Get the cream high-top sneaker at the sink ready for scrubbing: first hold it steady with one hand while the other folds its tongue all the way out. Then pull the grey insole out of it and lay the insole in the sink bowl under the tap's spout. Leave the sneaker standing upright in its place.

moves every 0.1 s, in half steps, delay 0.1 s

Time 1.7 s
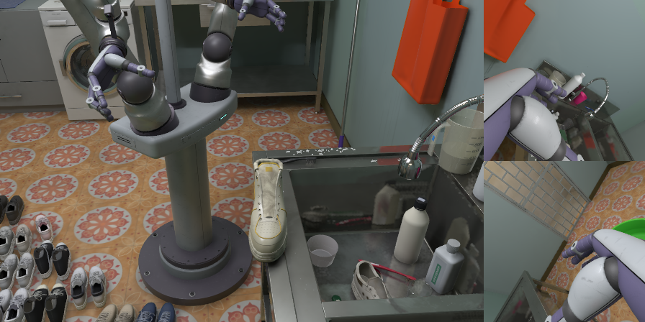C533 R437588461572522434431533435106t516488636i528615637m505616638r482616634 L515579570509523403401491489106t517512636i528385637m506384638r482384634

hold
L500506492
L499514477504500499500
L500524457506500499500
L501536435508502500500
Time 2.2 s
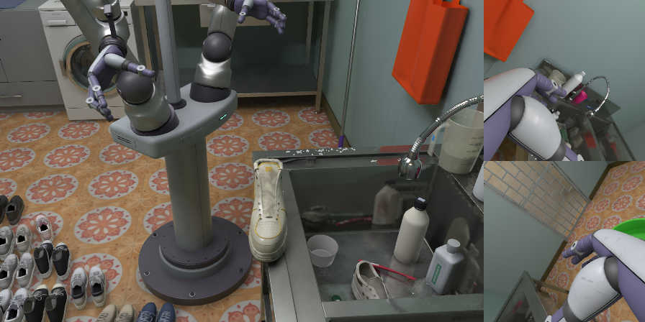C533 R437588461572522434431533435106t516488636i528615637m505616638r482616634 L515582565509525404401492489106t517512636i528385637m505384638r482384634

L500546422510502500500
L500552416513502499500
L500554416511504498500
L502556416508504500500
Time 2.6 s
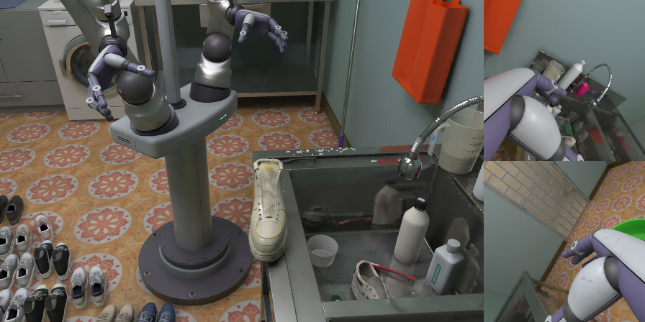C533 R437588461572522434431533435106t516488636i528615637m505616638r482616634 L516594547507533406401493491106t517512636i528385637m506384638r482384634

L502556416508502500500
L500558416507502498500
L499558418507504498500
L501560418505504497500
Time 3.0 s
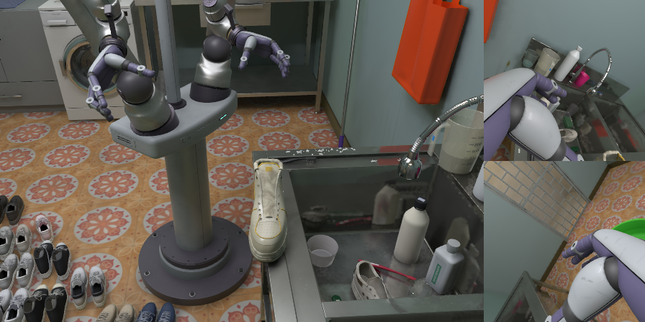C533 R437588461572522434431533435106t516488636i528615637m505616638r482616634 L516607528504538408400495493106t517512636i528385637m506384638r482384634

L503560418505504497500
L501562418502504499500
L501562420502506499500
L503564420503506497500
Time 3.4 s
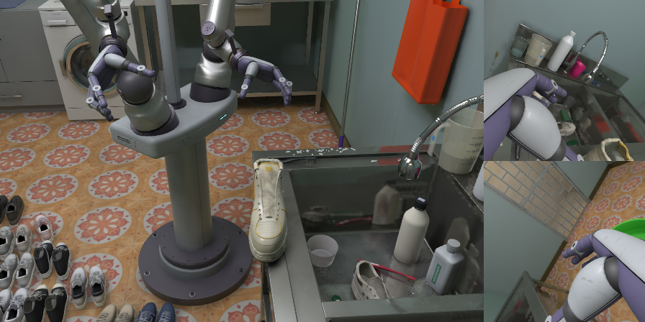C533 R437588461572522434431533435106t516488636i528615637m506616638r482616634 L516620511502541409400496497106t517512636i528385637m505384638r482384634

L502564422501504496500
L502564424499504498500
L502566424499506498500
L502568422499506496500
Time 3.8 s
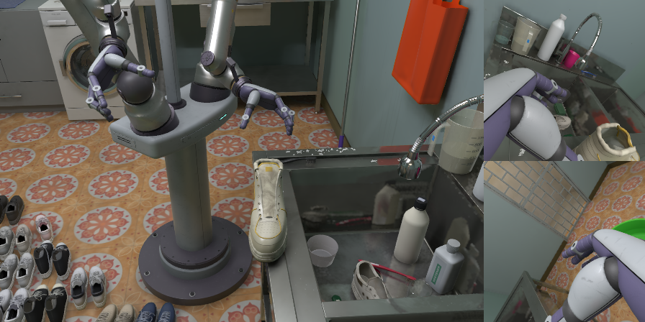C533 R437588461572522434431533435106t516488636i528615637m506616638r482616634 L517635494499541409400498500106t517512636i528385637m505384638r482384634

L502560424499506496500
L501548428
L500534438
L499522452
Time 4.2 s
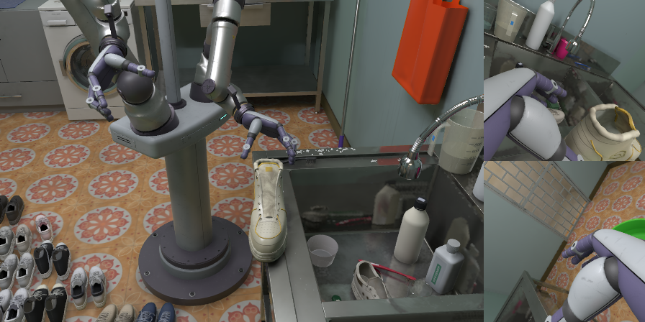C533 R437588461572522434431533435106t516488636i528615637m505616638r482616634 L517646478497541409400500503106t517512636i528385637m506384638r482384634

L498510473
L498502491
hold
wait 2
R502500500 L500500498i500501500r500501500
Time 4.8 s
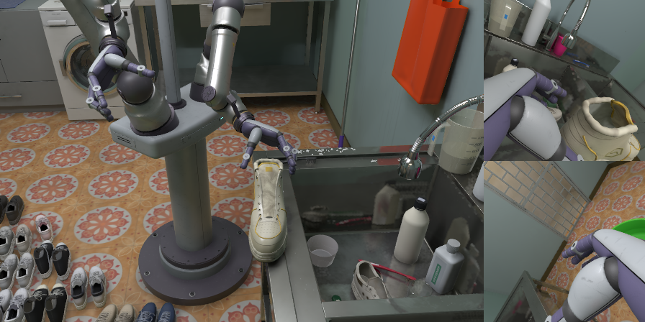C533 R437588461572522434431533435106t516488636i528615637m506616638r482616634 L517648475497541409400500503106t517512636i528385637m506384638r482384634

R509502496501498506500 L500504490t500495501i500505501m500505500r500505500
R522506493501496515500 L499510479i499507501
R538508488499492522500 L499516471t500495501i499506500m500505500r500505500
R549510485499490529500 L497518468t500494500i500505500m500505500r500505500
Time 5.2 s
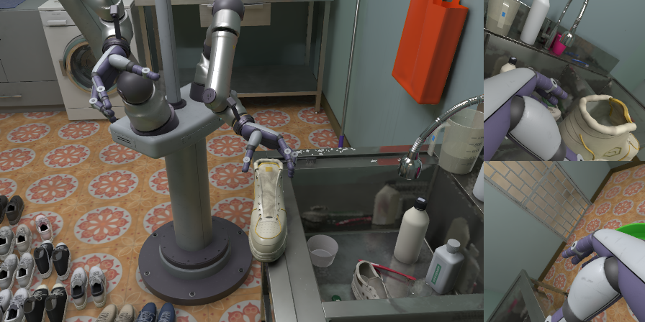C533 R442589460572529437430526433106t516488636i528615637m505616638r482616634 L516650471497541409400500503100t517507637i528392638m505389638r483389634

R558514481500490535500 L498518467i500504500m500505500r500505500
R562514482499492537500 L498516467500502500500t500496500i500505500m500505500r500505500
R564514482497492536500 L499516469t500496500i500505500m500505500r500505500
R563514484497490536500 L500512475t500495500i500504500m500505500r500505500
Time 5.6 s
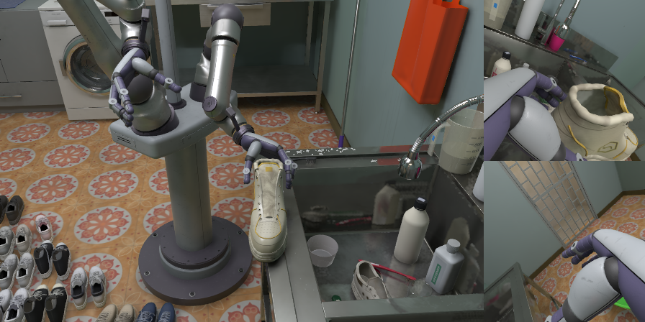C533 R454593456565547441430506428106t516488636i528615637m505616638r482616634 L516653464497541409400500504088t517501637i527398638m506396638r483396634

R567516485497490538500 L499508485i500505500m500505500r500505500
R564516489497492536500 Lt500496500i500505500m500505500r500505500
R566516489497494536500 Lt500496500i500504500m500505500r500505500
R566516489495494538500 Lt500496500i500505500m500505500r500505500
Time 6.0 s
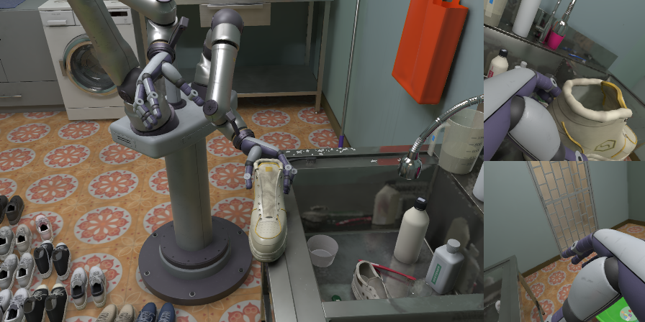C533 R468597454553563443436486425106t516488636i528615637m506616638r482616634 L516654462497541409400500504076t517495637i527404638m505402638r484402634

R568518492495492538500 Lt500496500i500505500m500505500r500505500
R567518494495494538500 Lt500496500i500505500m500505500r500505500
R567518494495494536500 Lt500496500i500505500m500505500r500505500
R569520496495494536500 Lt500496500i500499500m500505500r500505500
